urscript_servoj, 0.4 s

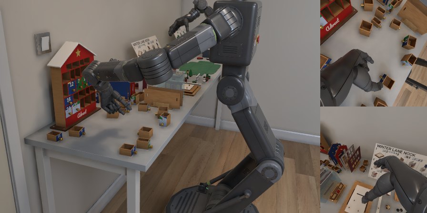R joints 3 61 34 99 90 -89 11, 382 -460 338, 0 50 -87, 100 0 0, 96, tips 15 -12 123, 21 106 124, 4 106 125, -13 107 122, -28 104 102. L joints 50 56 -65 80 101 -80 -3, 373 294 105, -72 -19 -67, -65 52 55, 43, tips 15 -7 124, 15 -87 125, 6 -44 74, -10 -40 66, -22 -39 60. Torso joints 375. Base. Camera -179 1388 587, 32 -88 -35, -94 -35 3
servoj([0.0512, 1.0602, 0.5873, 1.7326, 1.5673, -1.5569, 0.1886]) # right
rq_move(0) # right
set_thumb([0.015, -0.012, 0.123]) # right
set_index([0.021, 0.106, 0.124]) # right
set_middle([0.004, 0.106, 0.125]) # right
set_ring([-0.013, 0.107, 0.122]) # right
set_little([-0.028, 0.104, 0.102]) # right
servoj([0.8811, 0.9788, -1.1332, 1.3898, 1.7688, -1.3929, -0.0439]) # left
rq_move(141) # left
set_thumb([0.015, -0.007, 0.124]) # left
set_index([0.015, -0.087, 0.125]) # left
set_middle([0.006, -0.044, 0.074]) # left
set_ring([-0.010, -0.040, 0.066]) # left
set_little([-0.022, -0.039, 0.060]) # left
set_torso([0.375])
set_base([0.000, 0.000, 0.0000])

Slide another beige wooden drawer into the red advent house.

servoj([0.7634, 0.8766, -1.0865, 1.1894, 1.9903, -1.6623, -0.7614]) # left
set_middle([0.006, -0.044, 0.073]) # left
